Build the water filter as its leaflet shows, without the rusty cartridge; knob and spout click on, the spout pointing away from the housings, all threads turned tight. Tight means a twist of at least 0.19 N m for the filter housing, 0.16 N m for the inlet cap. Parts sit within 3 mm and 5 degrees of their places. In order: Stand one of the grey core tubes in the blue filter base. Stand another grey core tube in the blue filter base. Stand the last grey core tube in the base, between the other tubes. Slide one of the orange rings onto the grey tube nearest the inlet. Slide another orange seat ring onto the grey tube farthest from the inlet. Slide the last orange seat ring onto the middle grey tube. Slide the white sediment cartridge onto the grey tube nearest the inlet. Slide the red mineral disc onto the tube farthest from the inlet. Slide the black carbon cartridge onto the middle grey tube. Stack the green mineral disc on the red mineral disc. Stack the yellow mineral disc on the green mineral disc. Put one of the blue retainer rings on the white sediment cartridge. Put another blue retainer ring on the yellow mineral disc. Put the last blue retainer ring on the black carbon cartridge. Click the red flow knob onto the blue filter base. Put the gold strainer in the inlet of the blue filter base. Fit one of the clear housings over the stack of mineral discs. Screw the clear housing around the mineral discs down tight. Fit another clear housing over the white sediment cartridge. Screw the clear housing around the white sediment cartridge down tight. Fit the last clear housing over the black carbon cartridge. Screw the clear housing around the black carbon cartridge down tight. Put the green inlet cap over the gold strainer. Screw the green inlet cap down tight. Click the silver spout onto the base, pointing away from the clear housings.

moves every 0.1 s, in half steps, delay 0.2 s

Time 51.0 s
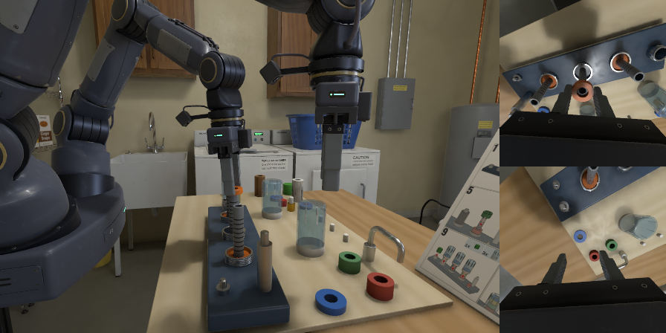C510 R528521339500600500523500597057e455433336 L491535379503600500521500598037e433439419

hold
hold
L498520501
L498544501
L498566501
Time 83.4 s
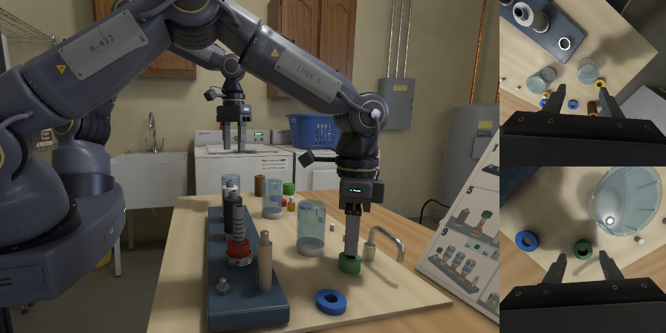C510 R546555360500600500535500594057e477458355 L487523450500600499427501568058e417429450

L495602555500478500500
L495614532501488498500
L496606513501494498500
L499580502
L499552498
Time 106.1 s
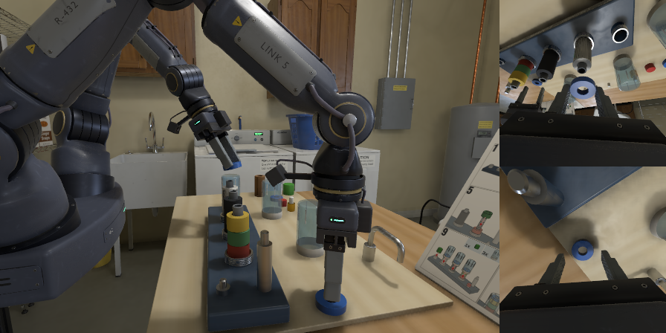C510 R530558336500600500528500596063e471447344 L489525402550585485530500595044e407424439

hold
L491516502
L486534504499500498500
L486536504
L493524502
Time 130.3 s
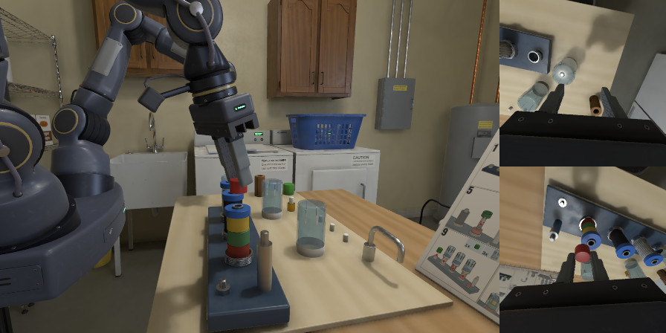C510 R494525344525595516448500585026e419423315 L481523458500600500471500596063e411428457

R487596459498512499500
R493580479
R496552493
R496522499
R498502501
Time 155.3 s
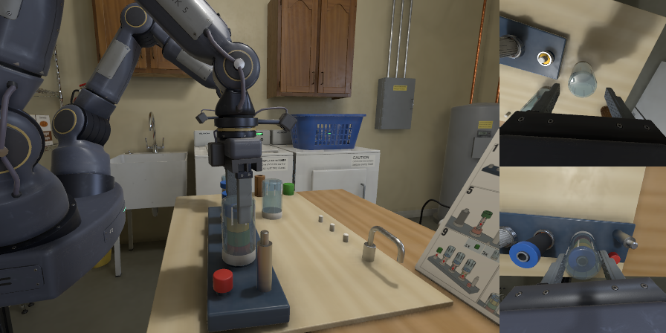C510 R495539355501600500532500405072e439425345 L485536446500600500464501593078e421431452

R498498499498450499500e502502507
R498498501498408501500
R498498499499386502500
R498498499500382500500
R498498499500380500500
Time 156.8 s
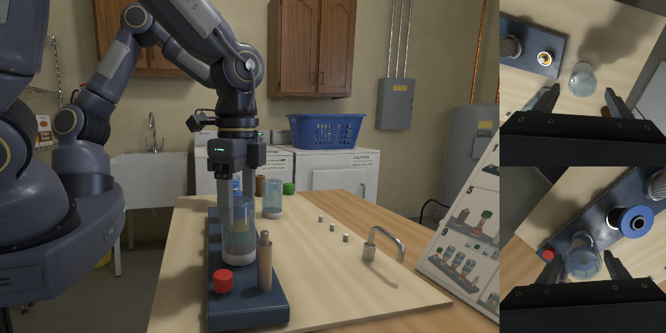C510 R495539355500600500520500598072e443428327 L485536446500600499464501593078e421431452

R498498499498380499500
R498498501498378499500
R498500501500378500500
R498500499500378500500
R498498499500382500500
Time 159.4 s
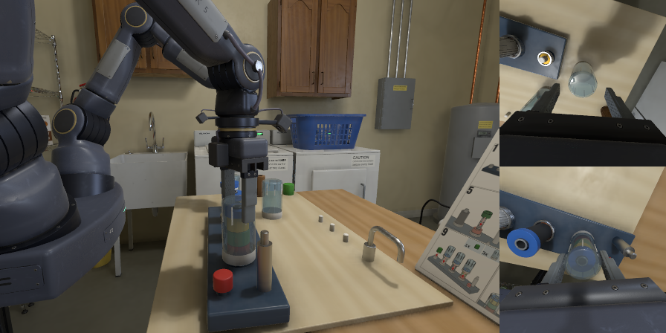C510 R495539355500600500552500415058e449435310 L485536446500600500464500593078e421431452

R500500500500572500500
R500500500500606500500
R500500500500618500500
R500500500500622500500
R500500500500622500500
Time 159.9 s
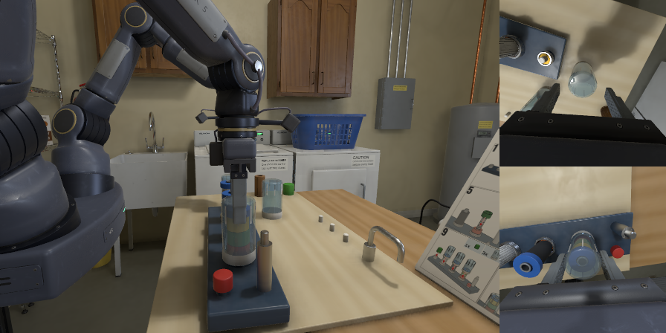C510 R495539355500600500490500400058e448433313 L485536446500600500464500593078e421431452

R498500499500620500500
R498500499501622498500
R498500499500622500500
R499500498500620500500
R499500498500620500500
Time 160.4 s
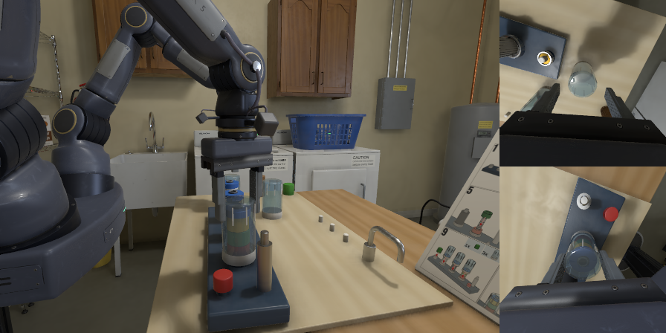C510 R495539355500600500407500463058e446431318 L485536447500600500464500593078e421431452

R499500498500620500500
R499500498500622500500
R496500499500622500500
R496500499500618500500
R496500499500618500500
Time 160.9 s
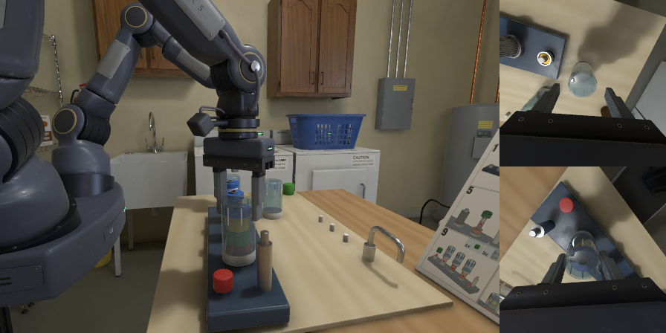C510 R495539355500600500424500565058e445429323 L485536447500600500464500593078e421431452

R496500499500620500500
R496500499500622500500
R496500499500622500500
R496500499500622500500
R496500501500622500500
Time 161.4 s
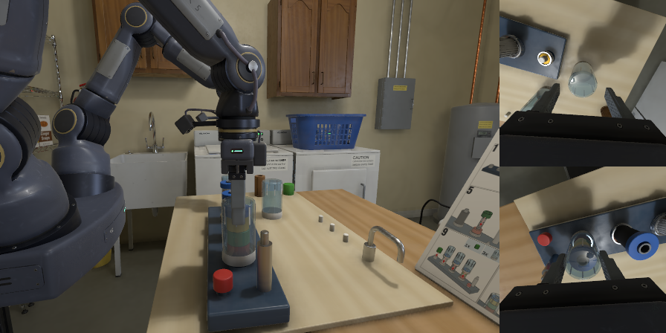C510 R495539355500600500521500598058e444428328 L485536446500600500464500593078e421431452

R496500501500620500500
R496500501500620500500
R496500501500622500500
R498500501500620500500
R498500501500622500500
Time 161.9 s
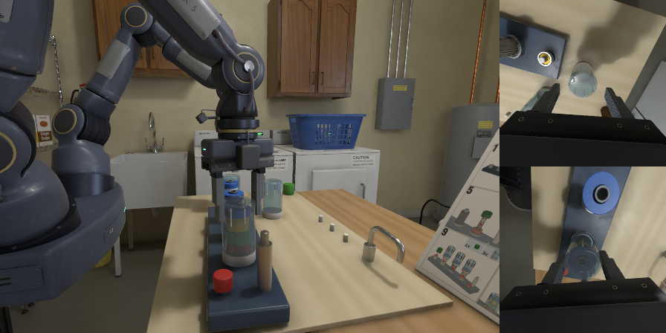C510 R495539355500600500596500528058e442426334 L485536446500600500464500593078e421431452

R498500501500622500500
R498500501500620500500
R498500501500620500500
R498500501500622500500e491502560
R498500501500596500500e491504568
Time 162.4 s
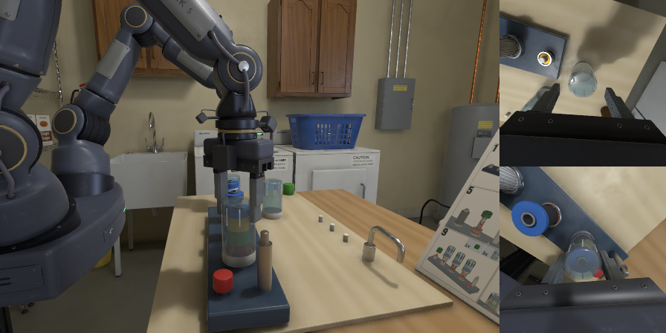C510 R495540355500600500569500428058e440425343 L485536446500600500464500593078e421431452

R499500502500546500500
R500500500500512500500
hold
hold
R500498500500500500515
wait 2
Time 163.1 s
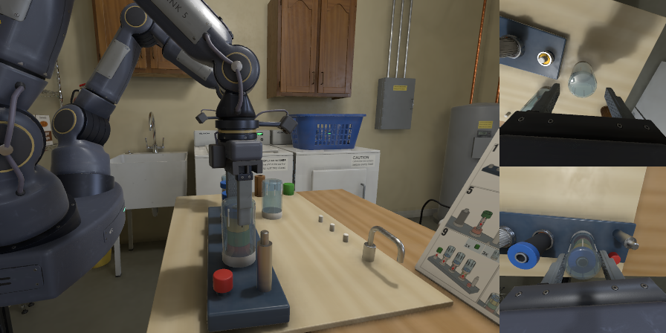C510 R495540355500600500532500405058e439426352 L485536447500600500464501593078e421431452

R498500499500498500500
hold
hold
R498498499500474500500e500502506
R498498499500430500500
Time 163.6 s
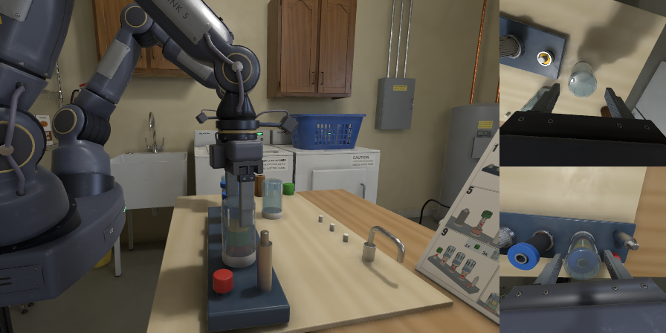C510 R495540355500600500532500405073e439426352 L485536447500600500464501593078e421431452

R498498501500398500500
R498498499500386500500
R498498499500384500500
R498498499500386500500
R498498499500386500500
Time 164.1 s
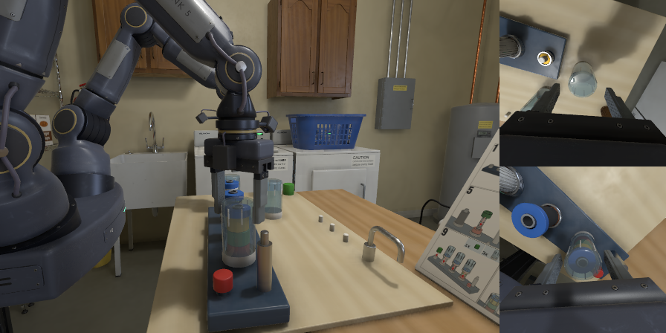C510 R495540355500600500593500462073e440426344 L485536446500600499464501593078e421431452

R498498499500384500500
R498498499500384500500
R498498499500384500500
R498498499500386500500
R498500499500386500500
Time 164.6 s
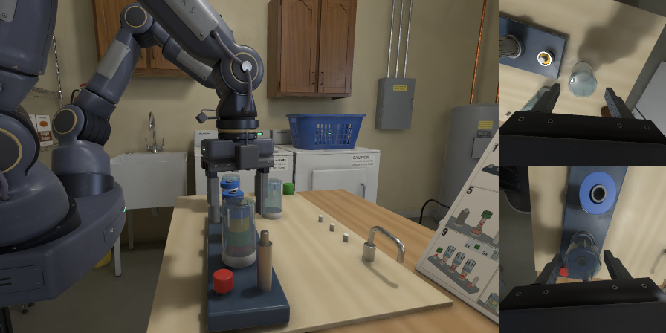C510 R495539355500600500579500561073e442426335 L485536446500600499464501593078e421431452

R498500501500382500500
R496498501500384500500
R496498499500386500500
R498498499500384500500
R500500500500382500500
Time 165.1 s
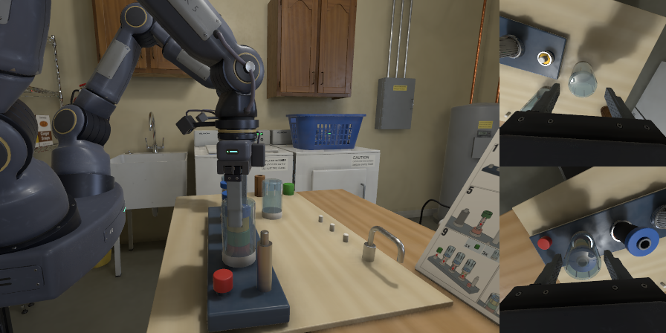C510 R495539355500600500488500599073e443427328 L485536446500600499464501593078e421431452

R500498500500382500500
R498498499498384499500
R496498499498384499500
R496500501500384500500
R498498501500386500500
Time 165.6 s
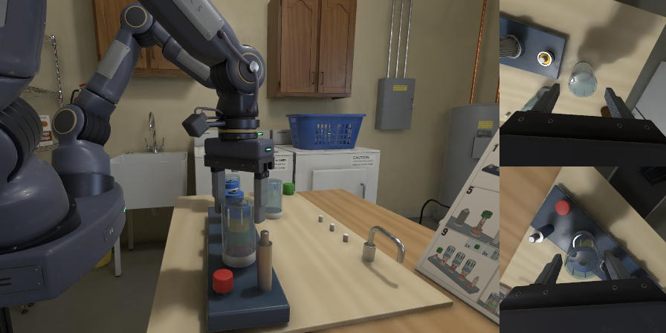C510 R495539355500600500407500537073e445429323 L485536446500600500464501593078e421431452

R498498499500384500500
R498498499500386500500
R498500499500384500500
R498500499500384500500
R498498499500386500500
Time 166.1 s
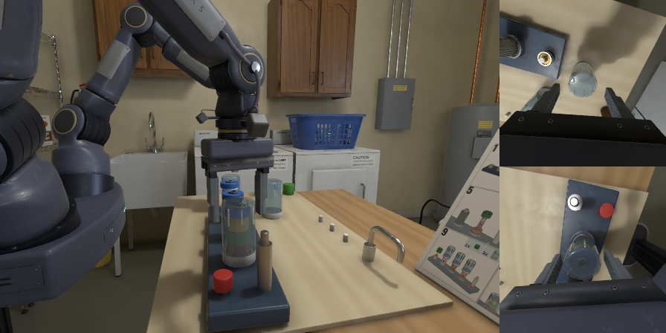C510 R495539355500600500421500438073e446431319 L485536446500600500464500593078e421431452

R498498501500384500500
R498498501500382500500
R498500499500384500500
R498500499500412500500
R498500501500452500500
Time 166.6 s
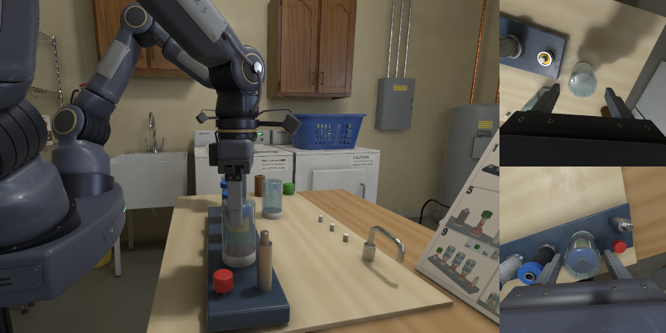C510 R495539355500600500513500401073e448433314 L485536446500600500464500593078e421431452

R498498501
hold
hold
R498498499500502500480
hold
hold
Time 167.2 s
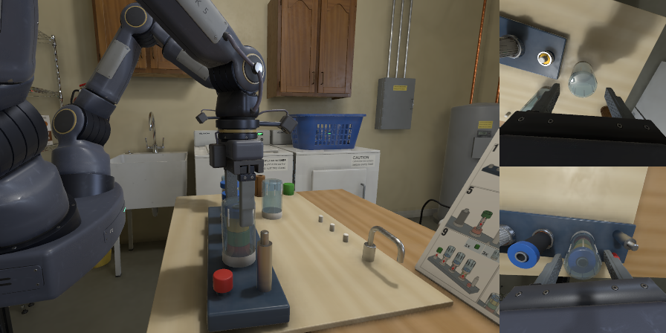C510 R495539355500600500534500406073e448434313 L485536446500600500464500593078e421431452

hold
hold
hold
R498500499501524498500
R498500499501568498500
R498500499500600500500
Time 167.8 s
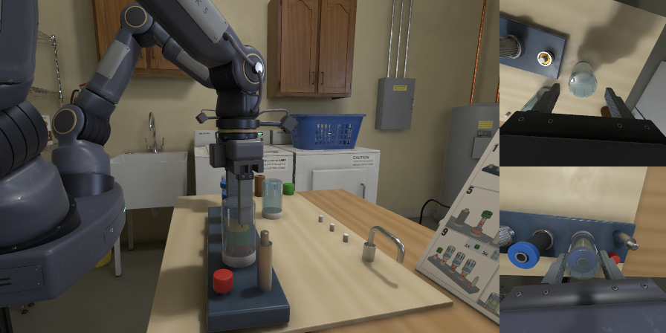C510 R495539355500600500533500406057e448434313 L485536446500600500464500593078e421431452

R498500499500614500500
R498500499500616500500
R498500499500614500500
R498500499501618498500
R498500499501614498500
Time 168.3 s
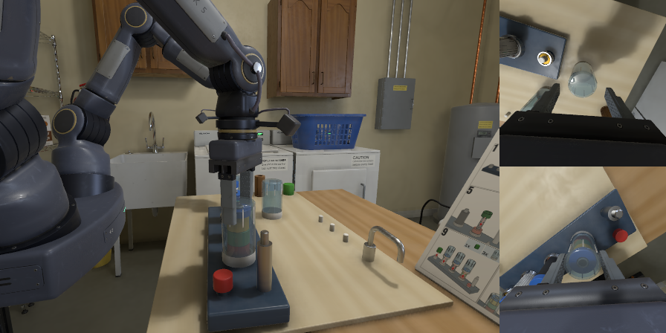C510 R495540355500600500444500417057e447431318 L485536446500600500464500593078e421431452

R498500499500616500500
R498500499500616500500
R498500499501616498500
R498500499500614500500
R498500499500614500500
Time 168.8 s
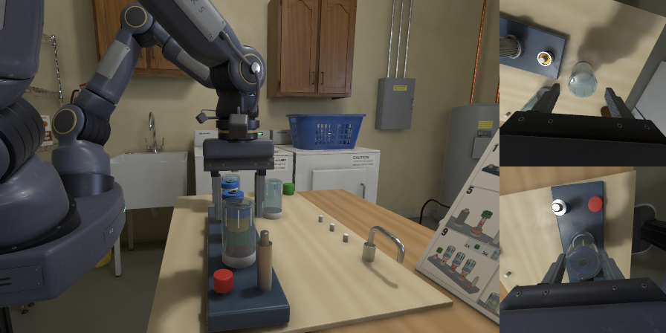C510 R495540355500600500400500506057e445430322 L485536446500600500464500593078e421431452

R498500499500614500500
R498500499500616500500
R498500499500616500500
R498500499500614500500
R498500499500614500500
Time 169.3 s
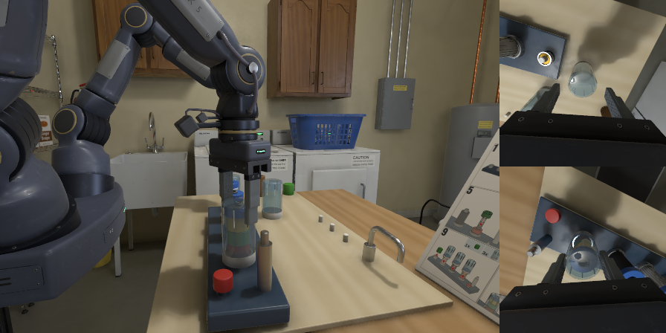C510 R495540355500600500454500589057e444428327 L485536446500600500464500593078e421431452

R498502499500616500500
R498502499500616500500
R498502499500614500500
R498502499500614500500
R498502499500616500500
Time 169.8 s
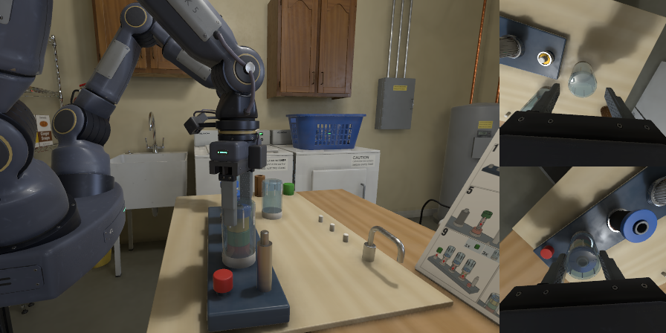C510 R495540355500600500544500590057e443427331 L485536446500600500464500593078e421431452

R498502499500614500500
R498502499500614500500
R498502499500616500500
R498502499500616500500
R498502499500614500500
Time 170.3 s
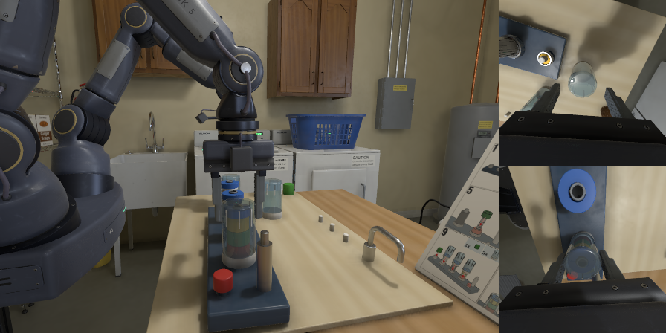C510 R495540355500600500600500498057e441426341 L485536447500600500464500593078e421431452

R498502499500606500500
R498500499500592500500
R498500499500580500500
R498502499500570500505e496506549
R500500500500554500504e495508553
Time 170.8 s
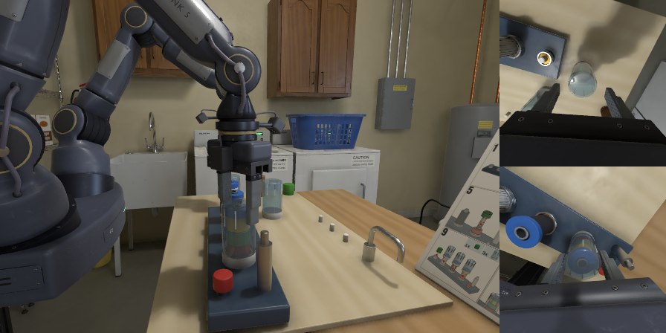C510 R495540355500600500559500419058e439426350 L485536447500600500464500593078e421431452

hold
R500500500500512500500
hold
hold
hold
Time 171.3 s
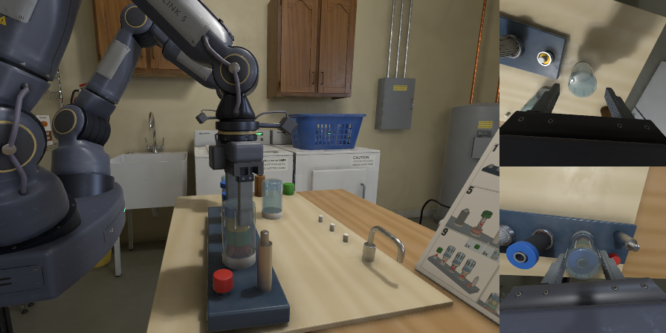C510 R495540355500600500533500406058e438427357 L485536447500600500464500593078e421431452

hold
R498500499500502500515 L498524499
R498500499500504500500e500504515 L498548499
L498558499
L498548499
L498532499
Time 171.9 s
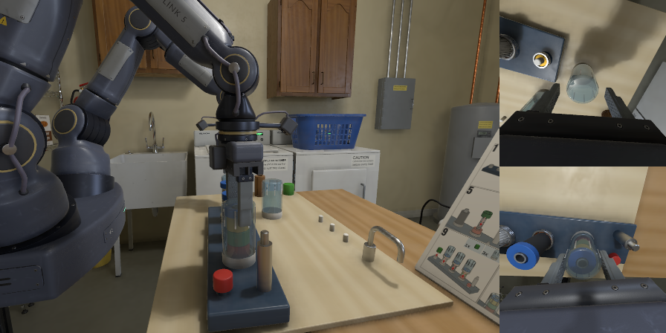C510 R495540355500600500533500405063e438427358 L485544447500600499464500593078e425434452

hold
hold
hold
hold
hold
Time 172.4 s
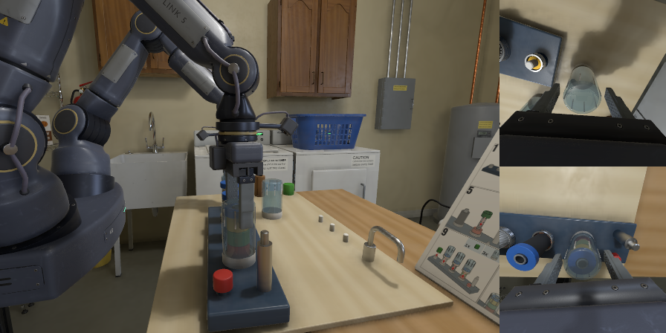C510 R495540355500600500532500405073e438427358 L485548447500600500464500593078e428435451

R498474499e482496512 L498498499500500500474
R501444498500496500500e466490509
R511414497501488498500 L498498499500502500500
R526402489500476500500
R546412478500460500500
R563432470500444500500
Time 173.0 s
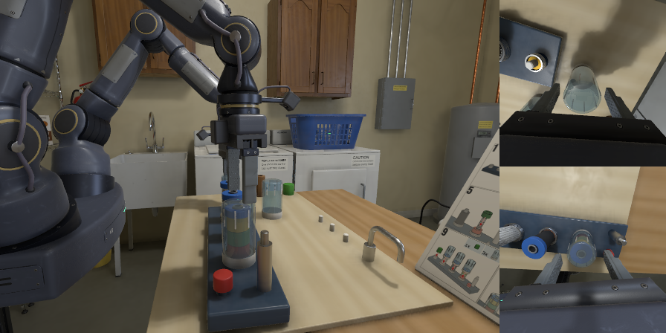C510 R498525354501600500540500408073e431424356 L485548446500600499465500594064e428435452

R576458468498432499500e553512467
R580478467498428499500e566520473
R581490465500428500500
R581496463500426500500
R581500463500426500500
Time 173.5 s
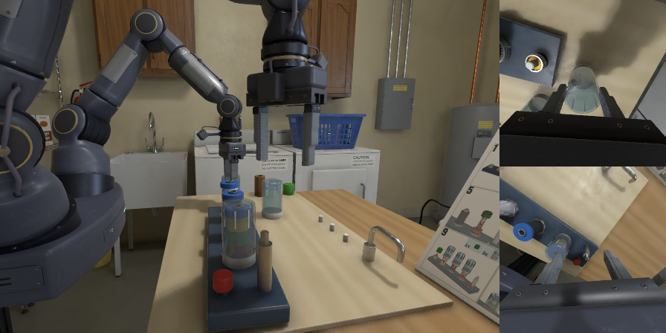C510 R517514346500600500584500445073e444427348 L485548446500600500465500594057e428435452

R581502465500426500500 L498494499
R578506466501428498500 L498470499501498498500
R573514469501432498500 L497442497500492500500
R550526477501452498500 L498414485500476500500
R526536489501476498500 L499400473500460500500
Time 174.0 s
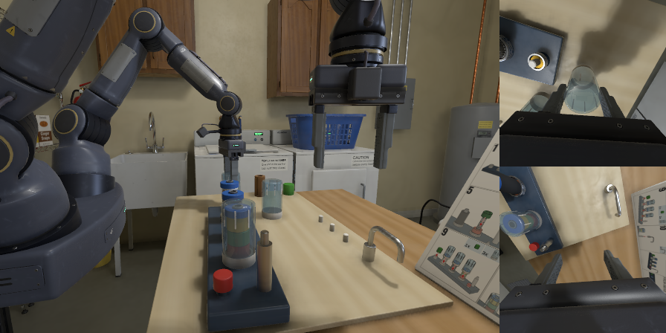C510 R538516337500600500600500507073e462439343 L485542446500600500463500593057e424433451

R509526496501490498500 L499402458500440500500
R500508500 L500422450500424500500
L502438442500412500500
L502450440500408500500
L502460436500404500500
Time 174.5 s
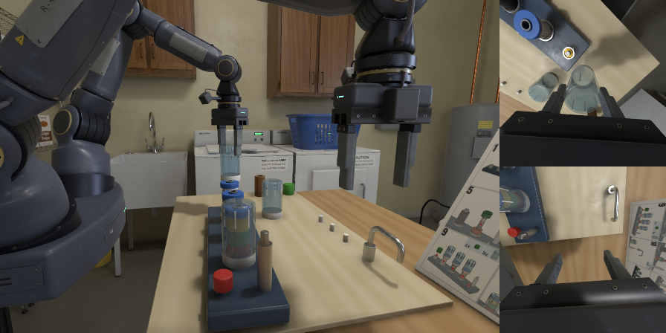C510 R542521335500600500598500519073e466442342 L485521435501600500419500559057e415427444

L502468436500404500500
L502472434500402500500
L502474436498402499500
L500474435498402499500
L502472436500400500500
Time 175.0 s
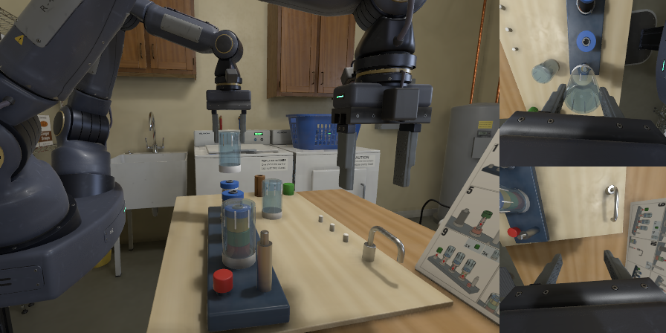C510 R542521335500600500598500518073e466442343 L486512419500600500403500476057e413426430

L501480438500404500500
L501488440500410500500
L500508456500434500500
L498524477500462500500
L498522493498482499500
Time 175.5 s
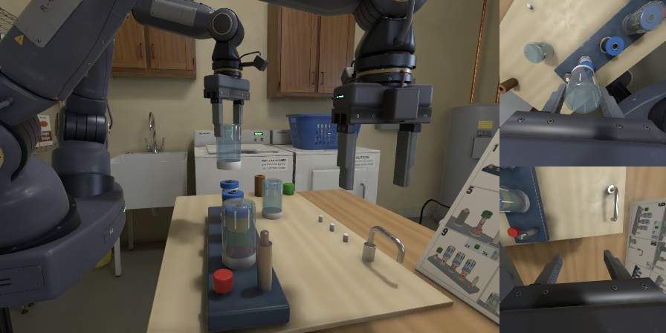C510 R542521335500600500598500518073e466442343 L487509403500600500449500414057e413428416

L498508499
hold
hold
L498514501
L499528504501500498500
L499540504e513510485
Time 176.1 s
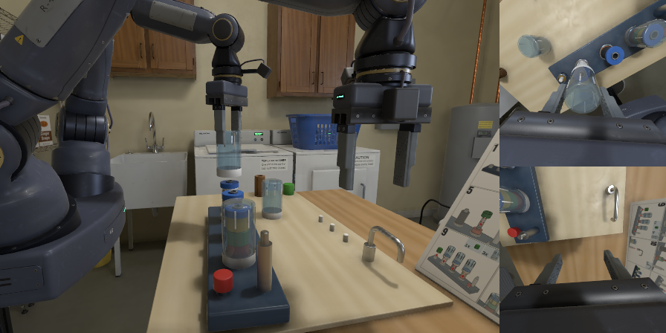C510 R542521335500600500598500518073e466442343 L487512402500600500457500410057e414429414

L499546504
L498562501
L498574501
L497572503
L498552501
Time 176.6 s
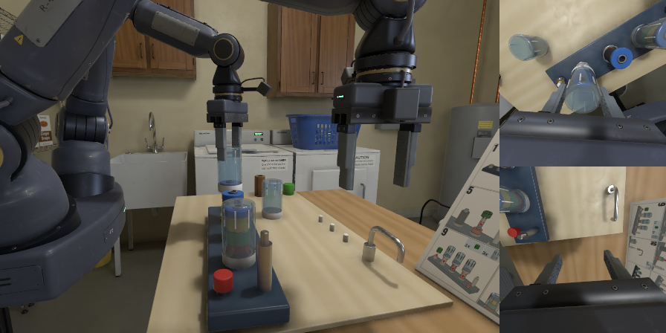C510 R542521335500600500598500518073e466442343 L488525402501600500457500410057e418432410

L498526501
L498508501
hold
hold
L498500501
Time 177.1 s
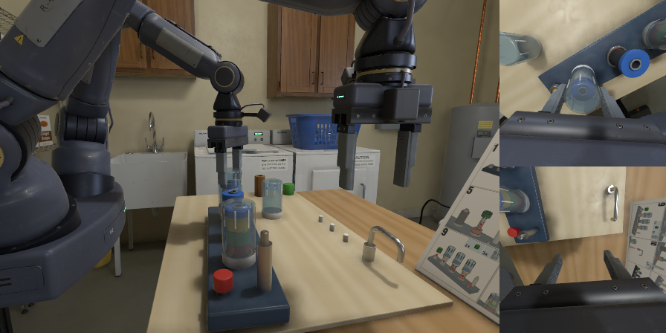C510 R542521335500600500598500518073e466442343 L488535402501600500457500410057e421434409

L498504501
L497512503
L497516503500508500500
L498512501500548500500
L497512503500592500500
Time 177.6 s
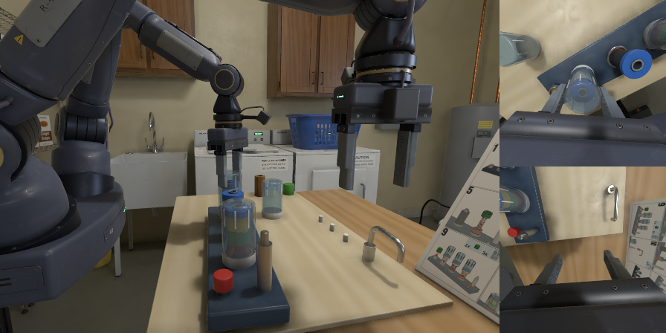C510 R542521335500600500598500518073e466442343 L488537402501600500455500411057e422435409

L498500501498614499500
L498500501500620500500
L498500501500620500500
L498500501500618500500
L498500501500622500500
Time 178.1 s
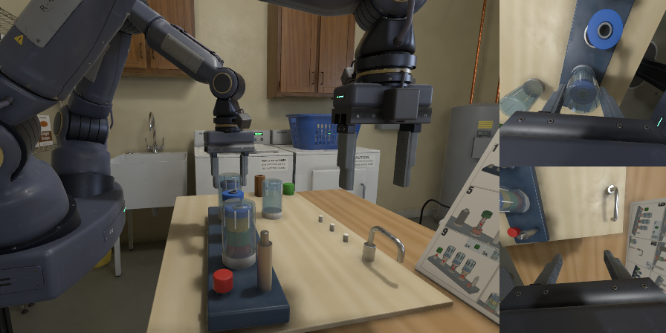C510 R542521335500600500598500518073e466442343 L488538402500600500401500485057e425434419

L498500501500620500500
L498500501500620500500
L498500501499620502500
L498500501499618502500
L498500501500618500500
